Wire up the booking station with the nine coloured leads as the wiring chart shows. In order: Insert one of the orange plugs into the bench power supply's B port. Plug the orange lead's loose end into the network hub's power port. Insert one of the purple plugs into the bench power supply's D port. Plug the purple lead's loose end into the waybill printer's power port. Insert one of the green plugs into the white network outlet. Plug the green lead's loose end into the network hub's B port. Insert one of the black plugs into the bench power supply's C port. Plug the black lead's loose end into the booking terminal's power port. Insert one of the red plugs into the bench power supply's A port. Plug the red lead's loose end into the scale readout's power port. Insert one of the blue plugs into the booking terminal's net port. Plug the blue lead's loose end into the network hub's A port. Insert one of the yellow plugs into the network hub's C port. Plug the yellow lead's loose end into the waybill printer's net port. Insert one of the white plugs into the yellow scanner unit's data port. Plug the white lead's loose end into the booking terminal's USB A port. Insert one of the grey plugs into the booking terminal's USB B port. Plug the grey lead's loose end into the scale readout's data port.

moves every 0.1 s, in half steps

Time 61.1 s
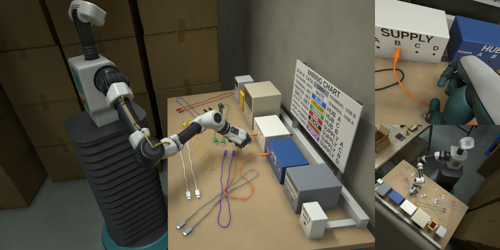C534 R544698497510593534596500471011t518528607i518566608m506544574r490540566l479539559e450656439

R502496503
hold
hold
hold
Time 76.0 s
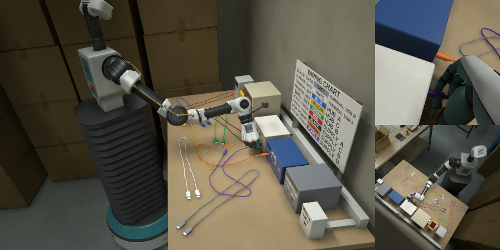C534 R567705497530594514495517402001t515534607i519554609m507545563r490543556l478542551e472661513

R504496502t504519489i504480486
R505496503500498500500t505523485i505477482
R508494504i505477481
R511494504
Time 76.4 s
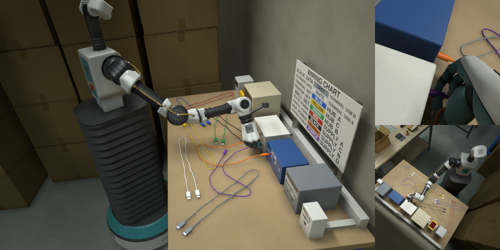C534 R568705497530594515495517402000t514534607i519554609m507545563r490543556l478542551e473661514

R512494506t506523485
R515494506
R515492506
R515494506
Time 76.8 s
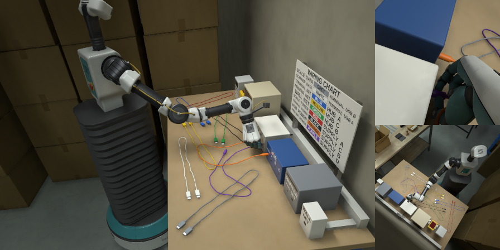C534 R568705497529595515495517402000t513535606i519555609m507545563r490543556l478542551e474660515

R517494505
R518492506
hold
hold
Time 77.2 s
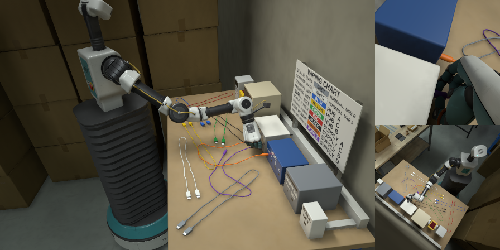C534 R569706497529595515495517402000t511535606i519555609m507545563r490543556l478542551e475659516

R509494505
R500494503
R494494502
R495494504
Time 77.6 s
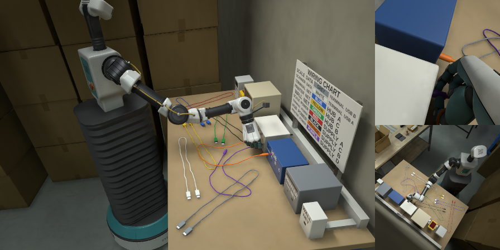C534 R569705497530594515495517402000t512535606i519554609m507545563r490543556l478542551e473661515

hold
hold
R495494504t508522486
Rt507516491i504483487m500500502r500499502l500499501
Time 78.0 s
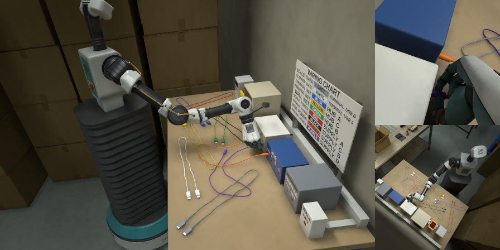C534 R568705497530594515496517402000t513535607i519554609m507545563r490543556l478542551e473661514

Rt505505497i500498495m500499506r500497504l501499502
R496496501499498498500t504495500i499509498m500499510r500498508l501498507
R491498502501488492500t504493500i499511498r500499505l501499505
R484500502502480486500t504493501i499510500l500499503
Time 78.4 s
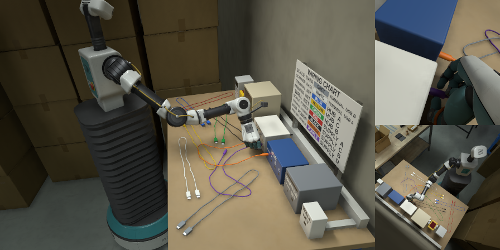C534 R568706498532593516501517401009t517530606i518564607m507544572r490541563l479540557e471662512

R484498502501484489500t501497500i499504500m499500502r500500502l500500502
R491496502i500500501
R500496503502498499500t499501500m500500501r500500502
Rm500500501r500500502l500500501
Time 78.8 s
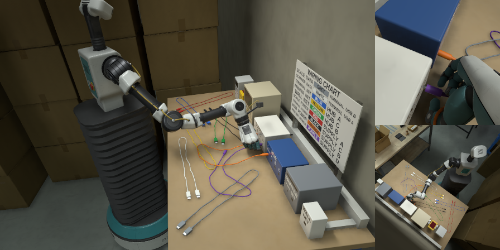C534 R567706498535592519507518402011t517528606i518566608m506543574r490541565l478540559e467664506

R498496501
hold
Rl501499501
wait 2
R496496501
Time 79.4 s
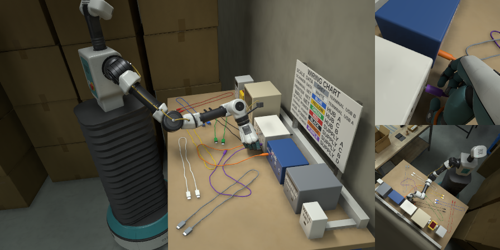C534 R566706498535592519507518402010t517529607i518566608m506543574r490540566l479539560e467664506

hold
hold
hold
R497498500t500505500i500495500
R499500498
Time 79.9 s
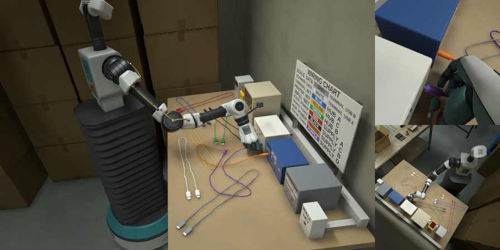C534 R566706498535592519507518402007t517531607i518563608m506543574r490540566l479539560e466664506

Ri500494500
Ri501494500
Ri501494500
Rt500497499i500499499
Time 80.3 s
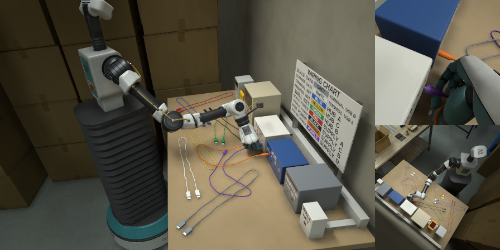C534 R566706498535592519507518402003t517533607i518558609m506543574r490540566l479539560e466664506

Rt501504497i501494496m500500499r500500499l500501499
Rt501509495i502490494m500500497r500500497l500500497
Rt501513495i502488494l501500497
Rt501511495m500500497r500500497l501500497
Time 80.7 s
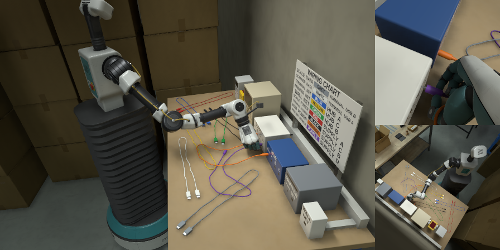C534 R566706498535592519507518402001t517534606i518556608m506543571r490540564l479539557e466664506

Rm500500497r500500497l501501497
Rt501511495i502488494m500500497
Rm500500497r500500497l500500498
Rm500500497r500500497l500500498
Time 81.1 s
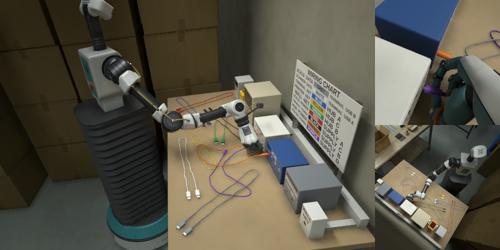C534 R566707497534592519506518402000t518535606i526556609m506543568r490540560l479540554e466664506

hold
R499492506499498498500t501512494m500500497r500501497l500501498
R501492507
hold
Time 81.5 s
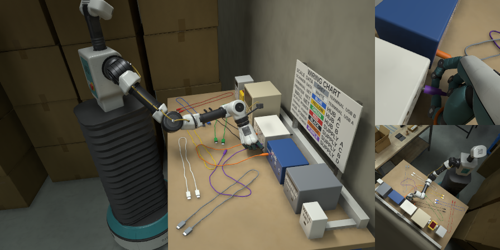C534 R566707497534592518506517402000t518535606i527556609m506544565r490541558l479541552e466664505

Rm500501498r500501499l500501499
R503492508t502519489i495483488
R507488509500500500500t503522486i496480485m500501499r500501499
R509488511500502500500i498479484r499501499
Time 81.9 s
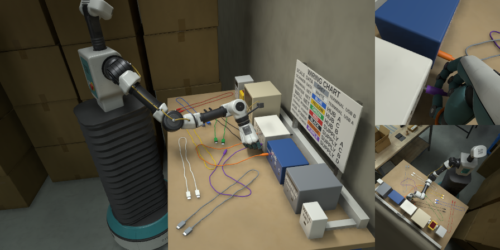C534 R567706498534592518506517402000t516536605i520557609m506545563r490542556l478542551e467664506

R510492510499504498500i502477484
R512494508500504497500
R513494507502504499500i505477484
R516492508
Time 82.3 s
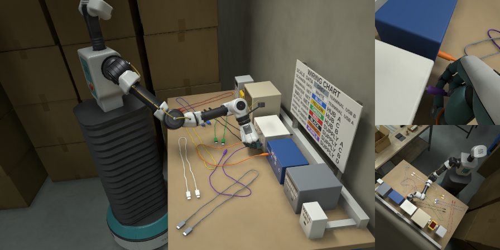C534 R567706498535592517502518402000t515537605i518557609m506545563r490542556l478542551e469664509

R518494506
R519494508499500498500
R519494508
R520494509
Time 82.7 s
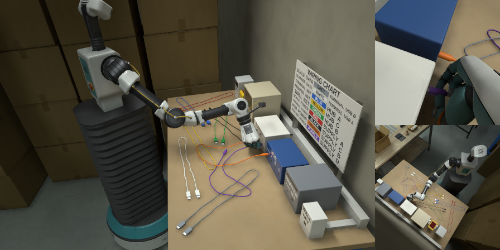C534 R568706498535592516501517401000t513537604i518557609m506545563r490542556l478542551e470663511

R522494508
hold
R517492509
R509492508500496497500
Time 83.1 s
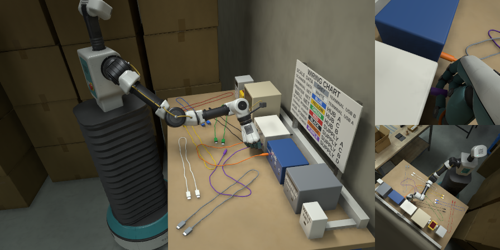C534 R569706498535592516501517401000t512538604i518557609m506545563r490542556l478542551e471663512

R499492506500494497500
R497494505502494499500
R498494507
R501492507500498500500
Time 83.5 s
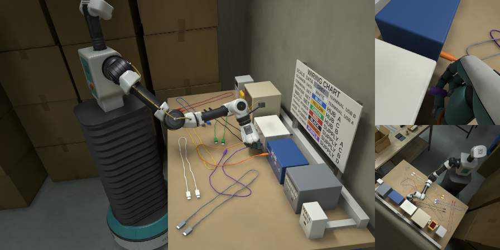C534 R568706498535592518504518402000t514537604i518557609m506545563r490542556l478542551e469664509

hold
hold
R501494504t506520488r500501500
R498494504t505514493i504483488m500500502r500500502l500500501
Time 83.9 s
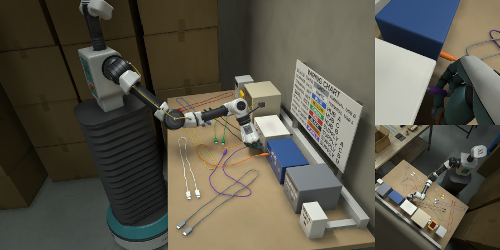C534 R568706498535592518504517402000t515537604i518557609m506545563r490543556l478542551e468664509

Rt504502499i501497495m500499507r500499504l500499503
R497494502t503493502i500506498m500499507r500499506l501497506
R493494501500496500500t502492503i499508499r500499504l501498507
R486496498500494500500t501492503i499507500m500500502
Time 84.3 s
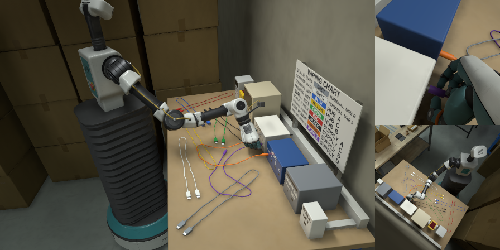C534 R567705498535592518506517402008t517530607i518564608m506544570r490541562l479539558e468664508

Rt500495501m500500502r500500502l500500502
R492498499t500498500i500501500m500500504l500500501
Rt500501499i500499500r500500502
Rr500500502
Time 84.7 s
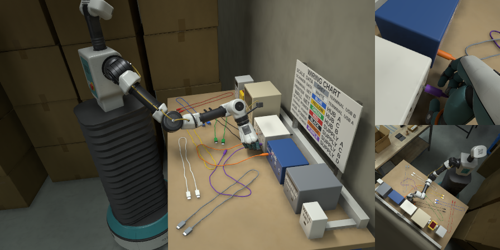C534 R566706498535592519507517402011t517528607i517566608m506543574r490541564l478539559e466664506

hold
Rr500499501
Rr500499501
Rt500504500i501495500
R500498500t500504500
Rt500504500i500495500
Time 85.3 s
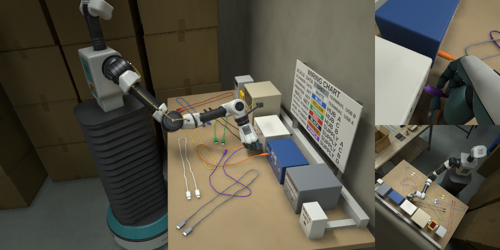C534 R566706498535592519507518402005t517532607i518561608m506543574r490540566l478539559e466664506

R498498501i500495500
Rt500502500i500495500
Rt500498500i501495500
Rt501503498i501496498m500500499r500500499
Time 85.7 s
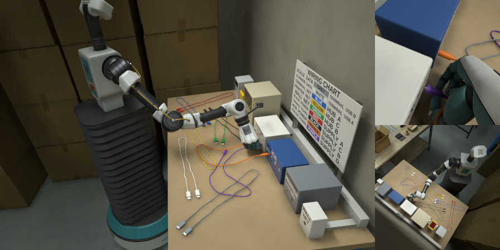C534 R566706498535592519507517402003t517532607i518557609m506543574r490540566l478539559e466664506

Rt501509496i502491495m500500497r500500497l501500497
Rt501513494i502489493
Rt501512494i502489493m500500497r500500497
Rm500500497r500500497l501501497
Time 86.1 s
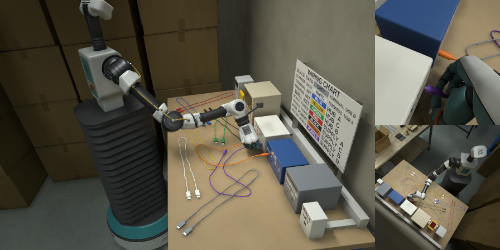C534 R566706498535592519507517402001t518534606i519556608m506544571r490540563l479539557e466664506

Ri502489494m500500497
Rm500500497r500500497
R497496500500498500500m500500497r500501497l500500498
hold
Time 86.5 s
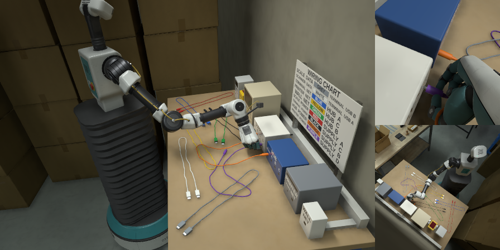C534 R566706498535592519507518402000t518535606i519557608m506544567r490540559l479540554e466664506

Rt501511494i502488493m500500497r500501497l500500498
hold
R500494503t502516492i502484490m500501498r500501499l500501499
R505490506499502498500t502521487i498480485r500502499
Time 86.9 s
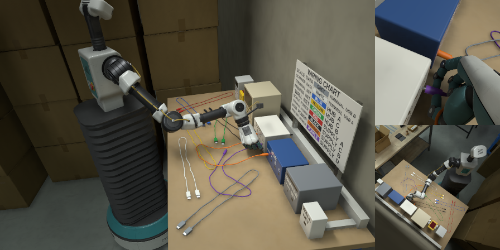C534 R566706497535592519507518402000t517536605i521557608m506544564r490542557l478541552e466664506

R506488508t503522487i499479485m500501499l500501499
R508492507500504500500t504521487i504478484l500501499
R511494507502504499500
R512494506502504499500
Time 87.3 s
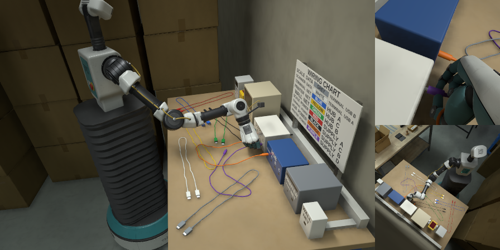C534 R567706498535592518504517402000t516536605i518557608m506545563r490543556l478542551e468664508

R513494507499506498500
R513492507499510498500
R513492510500508500500
R512492508502500499500
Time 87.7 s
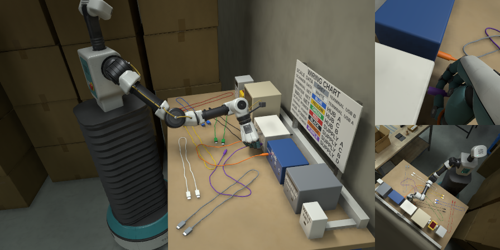C534 R568705498535592515498517402000t514536605i518557608m506545563r490543556l478542551e470663511

R512492506502490499500
R512492503499486498500
R512494503499488498500
R512496506499496498500
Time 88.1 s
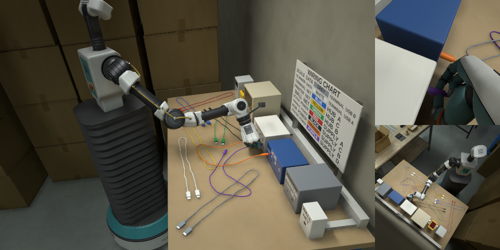C534 R568706498535592517505517402000t514536605i518557608m506545563r490543556l478542551e469663510

R512494508502506499500
R512494511502512499500
R509492511502510499500
R509490508500502500500
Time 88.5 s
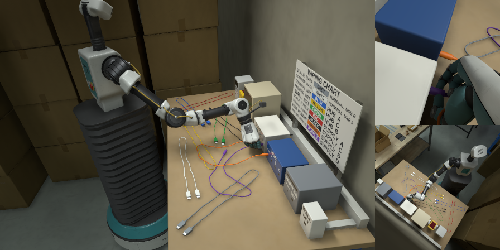C534 R569706498536592516498517402000t515536605i518557608m506545563r490543556l478542551e470663512

R511490504500496500500
R512490506499492498500
R514492504
R517492505
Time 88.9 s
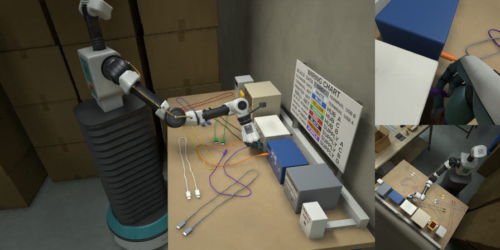C534 R569706498535592516501517401000t514536605i518557608m506545563r490543556l478542551e470663512

hold
hold
R511492504502496499500
R501492502502494499500
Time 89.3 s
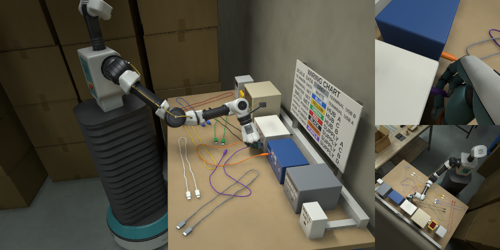C534 R569706498535592517502517402000t514536605i518557608m506545563r490543556l478542551e470663512

R494492502500494500500
hold
R498492504500498500500
hold
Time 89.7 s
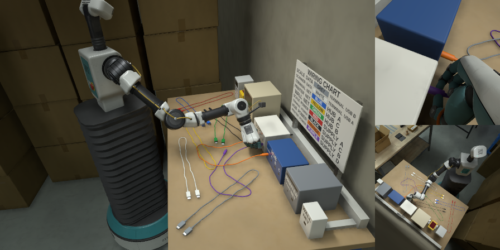C534 R568706498535592518504517402000t516536605i518557608m506545563r490543556l478542551e469664509

hold
R497496502500500500500
hold
hold
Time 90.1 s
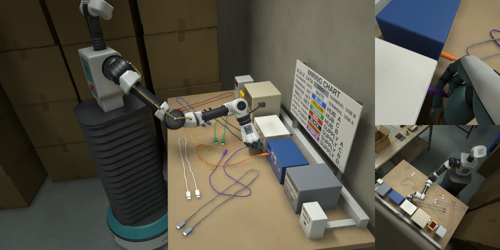C534 R568706498535592518504517402000t516536605i518557608m506545563r490543556l478542551e469664509

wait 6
Rt504516491i504484489m500500502r500499501l500499501
Rt502504498i501496496m500499506r500498504l501498505
Rt501495501i499507499m500499510r500499506
R497496500t501492502i499508500r500499505l501499507
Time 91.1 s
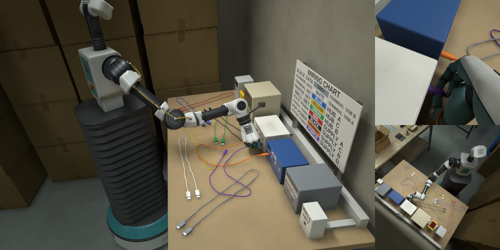C534 R568706498535592518504518402001t516535605i518559608m506544569r490541560l479540555e469664509

Rt501492502i499508500m500500505
Ri500504500r500500502
Rt501499500i500501500r500500502l500500501
Ri500499500
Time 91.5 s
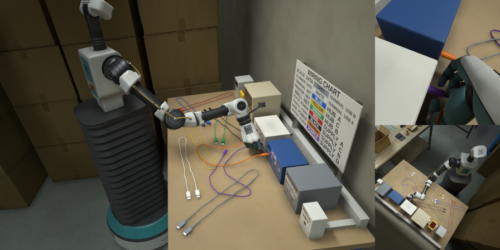C534 R568706498535592518504517402012t518528607i518566608m506544574r490541564l479539559e469664509

Rr500500502
hold
Rr500499501
Rt500501499r500499501
hold
R496490501t498489500i498511500
R496482501t496479509i497521512
R494472502498498501500t496468516i498521517
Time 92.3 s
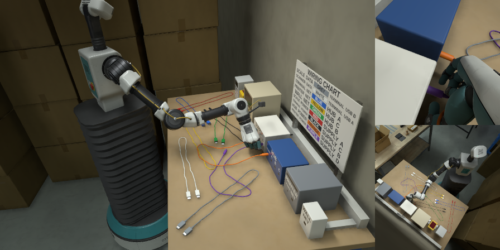C534 R568705498535592518504517402026t516519609i516576611m507544574r490540566l479539559e469663509

R491468505497498505500t497472515
R485464507492498509500t501481508i501505506
R482462509490498513500t501495502i500503502
R477460510488496517500t502502500
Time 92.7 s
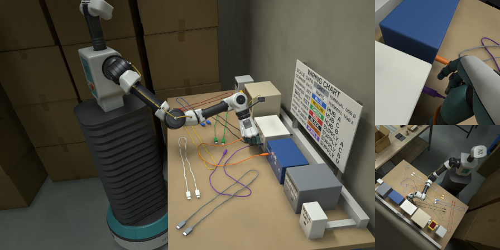C534 R566699499530595513505513401061t514491624i515591625m507544574r490540566l479539559e470663509

R477456510486492518500t501505500i500501500
R476452509486488518500t501505500
R476452509490486516500t501504500
R475454510491484515500t501504500
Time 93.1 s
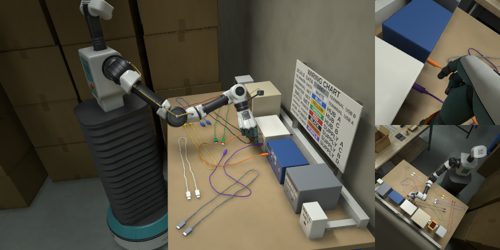C534 R561691501517598506511505401054t515499624i515592625m507544574r490540566l479539559e471662511

R475458510493482513500t501503500
R479462509493484511500
R481464508492486509500t500501500
R485472507495488507500
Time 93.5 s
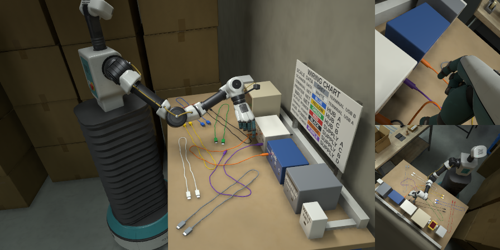C534 R557683502509600502522500402051t515501624i515592625m507544574r490540566l479539559e471661510

R491484505498494504500
R496494501
hold
hold
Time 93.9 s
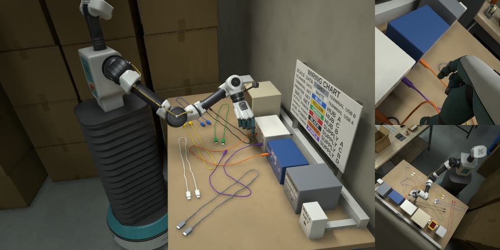C534 R556682503507600502524500403051t515502624i515592625m507544574r490540566l479539559e471661510

R497486500t500505498i500493493
R496476501t501510491i500488485
R497470502t501513483i501489483
R498472501i501491489
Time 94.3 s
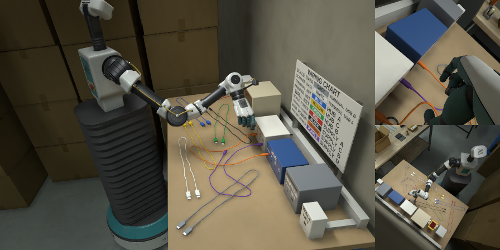C534 R556678503507600502524500403031t517514612i516578610m507544574r490540566l479539559e472660510

Rt500509490i501490496
R497490500t500510497i501490499
Rt501511499i501495500
Rt500505500i500499500
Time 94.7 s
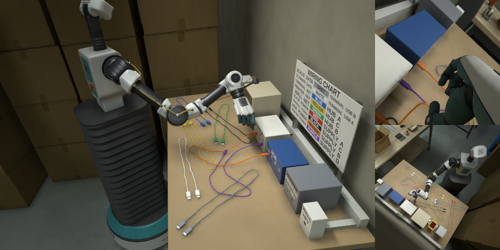C534 R556677503507600502524500403015t517525607i517569608m507544574r490540566l479539559e473659510

Rt500499499i501497499m500500499r500500499
Rt500497500i500497500m500500501r499500500 B498500500
Rt500501500 B488498500
Rt501503500m500500501 B473496501
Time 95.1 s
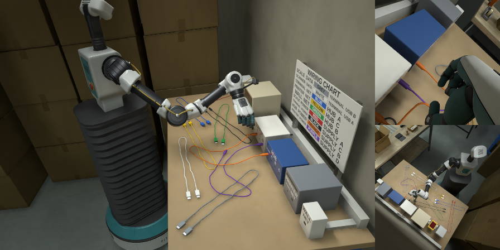C534 R554677502506600501524500403015t517525607i517566608m507544575r490540566l479539559e471659508

Rt500502499i500497499 B459495502
Rt500506498i501493497m500500497r500501498l500500498 B448494501
Rt500501500i500501500m499500500r501500500l501500500 B442493501
Rl500500501 B441492502
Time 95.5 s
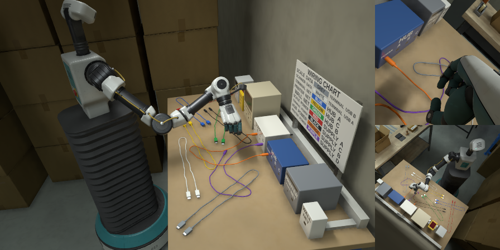C534 R536676486507600502525500403009t517529606i518563607m506543573r490540565l479539559e456659494

Rm500500501r500500501 B447493502
B458495501
B472497500
B487498500
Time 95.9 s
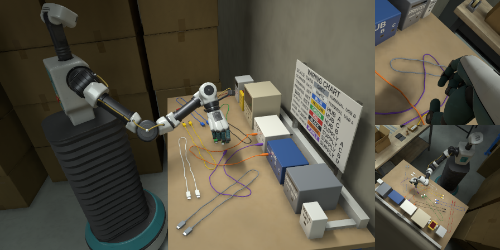C534 R524676476507600502525500403012t517528606i517566608m506543574r490540566l478539560e443659484

hold
hold
hold
hold
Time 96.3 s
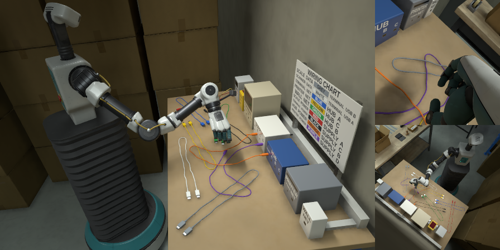C534 R526677477507600502525500403012t517528606i517566608m506543574r490540566l478539560e442659483

hold
hold
hold
hold
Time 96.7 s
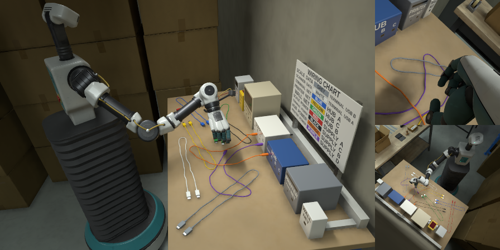C534 R525677476507600502525500403012t517528606i517566608m506543574r490540566l478539560e442659483

hold
hold
R495506507500490497500
R494516512502480493500
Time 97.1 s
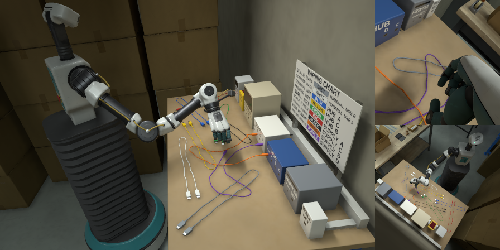C534 R525678477508600502529500404012t517528606i517566608m506543574r490540566l478539560e441660482

R494530518504468489500
R493538523506458485500
R492546529509450485500
R492548532510448484500
